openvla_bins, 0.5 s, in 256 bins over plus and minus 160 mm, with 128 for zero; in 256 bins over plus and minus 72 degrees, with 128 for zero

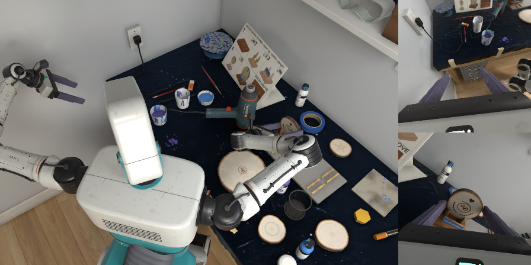R 377 -14 1368, 87 -17 47, 50 26 -83, 116. L -515 -168 1376, 58 18 80, 48 71 -51, 96. Base. Camera 1197, 0 -59 -81

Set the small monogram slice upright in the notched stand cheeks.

110 130 115 127 127 129 237 128 128 128 128 128 128 190 128 128 128
